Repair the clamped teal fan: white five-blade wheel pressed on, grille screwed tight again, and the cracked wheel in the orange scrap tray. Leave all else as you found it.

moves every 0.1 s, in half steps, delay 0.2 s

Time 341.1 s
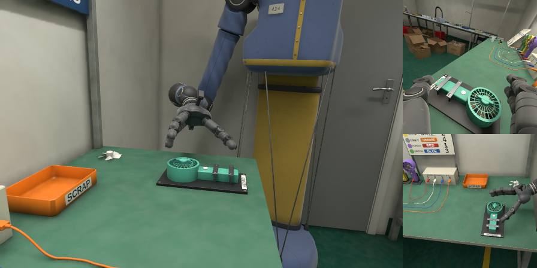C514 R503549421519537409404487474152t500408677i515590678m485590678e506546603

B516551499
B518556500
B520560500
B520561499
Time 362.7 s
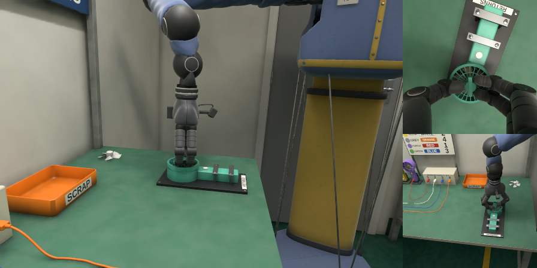C514 R490563417500600500510500400017t500479658i515518659m485519660e459434511

Ri500496500m500500501
R503500503i500495500m500501500
hold
Rt500506498i500497498m500496498
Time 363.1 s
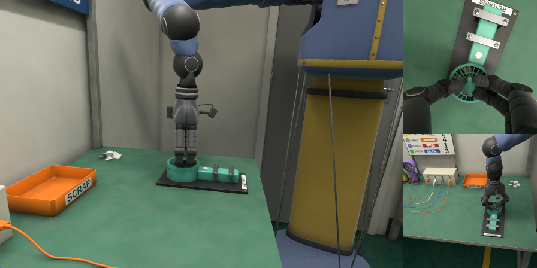C514 R490563417500600500510500400015t500477658i515514660m485516660e459434511

Rt500511495i500494496m500491496
Rt500516492i500490494m500487494
Rt500514493
R503498503500490500500t500514493i500488494m500486494
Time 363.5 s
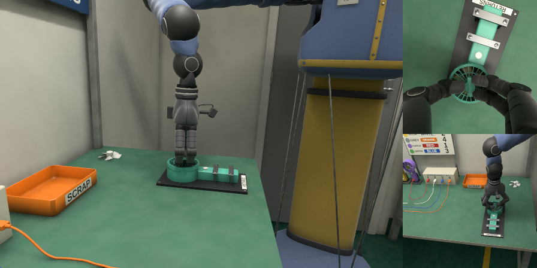C514 R490563417500600500510500400012t500480658i515513659m485517660e459434511

R501498502500470500500
R501496502500446500500
R501498502503422500500e499490493
R501498502503410500500
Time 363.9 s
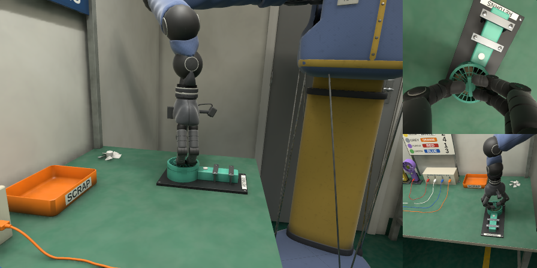C514 R490563417500600499525499403012t500480658i515513660m485516660e459434511

R501498502501406502500e500484490
R501498502501404502500
R500498500503406500500
R500498500503406500500e500484490
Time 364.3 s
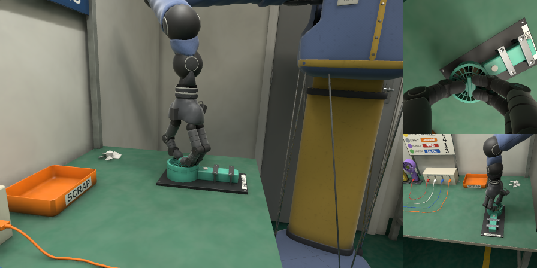C514 R490563417500600499580500440012t500480658i515513660m485516660e459431510

R500498500500406500500
R500498500501406502500
R500498500501406502500e501486486
R500498500501406502500
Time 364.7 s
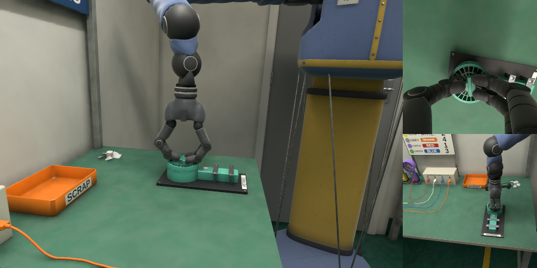C514 R490563417501600499600500507012t500480658i515513660m485516660e459428509

R502498499501406502500
R502498499501406502500e501488489
R502496499500404500500
R502494499500404500500e501482489
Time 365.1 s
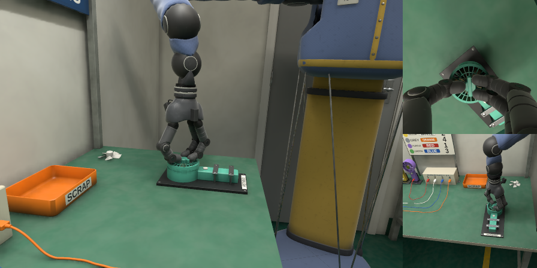C514 R490562417500600500570500571012t500480658i515513660m485516660e459425507

R502492499500408503500
R502492499500424503500
R503494500500446500500t500515493i500487493m500484492
R502494499500472500500
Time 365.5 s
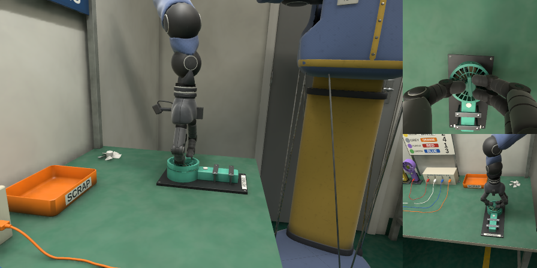C514 R490562417500600500502500600011t500481658i515513660m485517661e459420504

hold
R503496500
hold
R503494500
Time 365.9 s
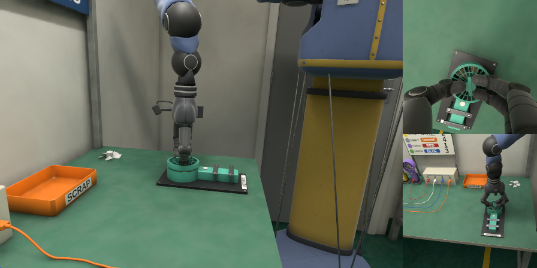C514 R490562417500600500489500599011t500481659i515513661m485517661e459419504

R503478497e500490497
R501466486e501482494
R501468460e508488465
R501480432
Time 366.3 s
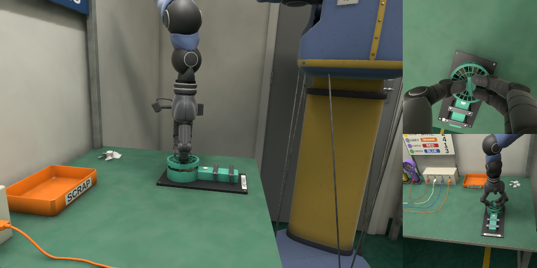C514 R490559416500600500489500599011t500481659i515513661m485517662e459418504

R499494413
R498506409t500514492i500487492m500483490
R499516413
R501526422e529518425
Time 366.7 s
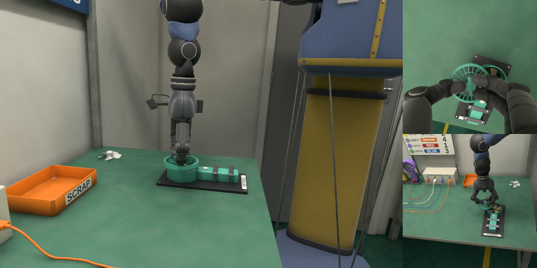C514 R489556400500600500489500599011t500481659i515513661m485517662e462416493

R500534438
R501540458
R501540479
R502538493
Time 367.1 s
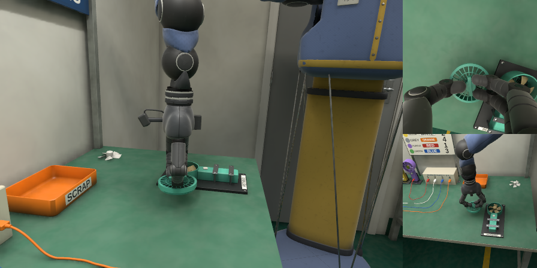C514 R488564385500600501489499599011t500481659i515512661m485517662e468420476

R502526499
R503516500
hold
hold
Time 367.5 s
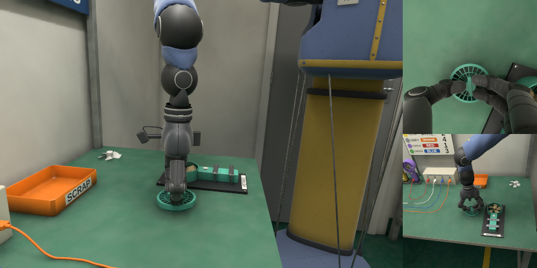C514 R488571382500600500489500599011t500481659i515512660m485517661e470426472

R503500500t500510495i500491495m500488493
R503496500t500503499i500497499m500496499
R503494500t500499500i500501500m500501500
Rt500497500i500503500m500502500
R503494503t500496500i500504500m500504500
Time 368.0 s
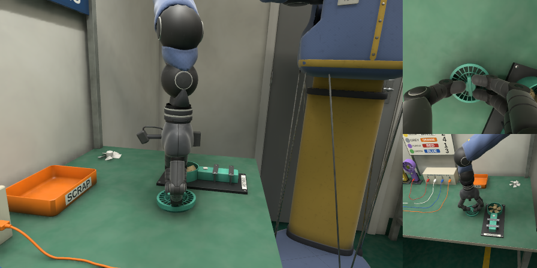C514 R488571382500600500489500599011t500481659i515512661m485517662e471426472

R503488503t500495500i500506500m500505500
R503472503500502500500t500496500i500509500m500505499
R502456506500508500500t500499500i500507500
R503448526500530500500i500504500m500501499
